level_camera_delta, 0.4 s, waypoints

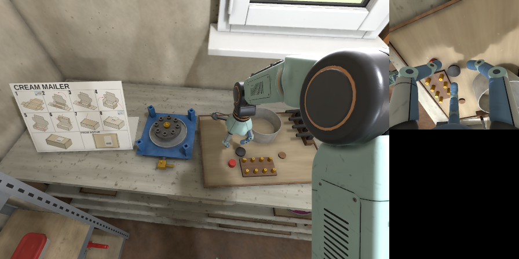R 157 626 410, -1 100 1, 72 0 69, 56, tips 0 -36 147, 31 18 147, -31 18 146. Base. Camera 1545, 0 81 59, 100 0 0

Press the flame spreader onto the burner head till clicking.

R543537488499507500499t500500500i500500500m500501500 B500500500
